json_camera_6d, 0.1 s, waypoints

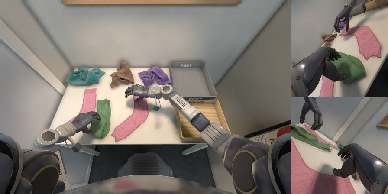R -89 7 754, -56 34 76, -80 -45 -39, 50, tips 15 14 125, 21 79 126, 4 79 125, -13 80 122, -27 82 110. L -282 154 652, 9 39 92, -46 83 -31, 60, tips 15 -9 125, 21 -84 125, 4 -84 126, -13 -85 121, -28 -87 110. Base. Head 0 58. Camera 1508, 0 -53 -85
{"right": {"position": [-0.089, 0.007, 0.754], "rotation": [-0.206, 0.829, -0.521, -0.803, -0.447, -0.395], "gripper": 0.050, "thumb": [0.015, 0.014, 0.125], "index": [0.021, 0.079, 0.126], "middle": [0.004, 0.079, 0.125], "ring": [-0.013, 0.080, 0.122], "little": [-0.027, 0.082, 0.110]}, "left": {"position": [-0.282, 0.154, 0.652], "rotation": [0.883, 0.395, -0.254, -0.462, 0.830, -0.312], "gripper": 0.060, "thumb": [0.015, -0.009, 0.125], "index": [0.021, -0.084, 0.125], "middle": [0.004, -0.084, 0.126], "ring": [-0.013, -0.085, 0.121], "little": [-0.028, -0.087, 0.110]}, "base": [0.000, 0.000, 0.000], "head": [-0.001, 1.012]}

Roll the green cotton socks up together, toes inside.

{"right": {"position": [-0.089, 0.007, 0.754], "rotation": [-0.206, 0.829, -0.521, -0.803, -0.447, -0.394], "gripper": 0.050, "thumb": [0.015, 0.014, 0.125], "index": [0.021, 0.079, 0.126], "middle": [0.004, 0.080, 0.125], "ring": [-0.013, 0.080, 0.122], "little": [-0.028, 0.081, 0.110]}, "left": {"position": [-0.284, 0.141, 0.656], "rotation": [0.947, 0.270, -0.171, -0.317, 0.863, -0.393], "gripper": 0.060, "thumb": [0.015, -0.009, 0.125], "index": [0.021, -0.084, 0.125], "middle": [0.004, -0.084, 0.126], "ring": [-0.013, -0.084, 0.121], "little": [-0.028, -0.087, 0.110]}, "base": [0.000, 0.000, 0.001], "head": [0.002, 1.010]}
